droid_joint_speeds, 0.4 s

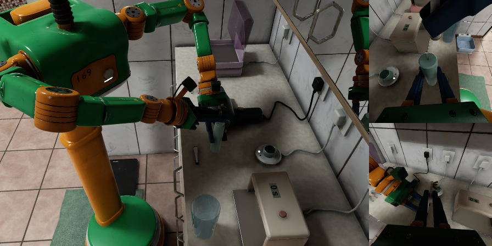R joints 104 3 -120 95 10 -15 -74, 399 190 222, 33 82 -48, 91 -41 -8, 10. L joints 71 85 -104 120 -119 18 14, 387 210 108, 57 -41 -71, -56 -83 3, 30. Torso joints 891. Camera 718 -309 779, -47 53 -71, 75 66 -1

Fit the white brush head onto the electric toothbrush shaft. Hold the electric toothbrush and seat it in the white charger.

[0.07, -0.13, 0.01, -0.13, 0.09, 0.09, 0.04, 1.00, -0.01, -0.02, 0.01, 0.01, -0.07, 0.02, 0.09, 1.00, 0.000]
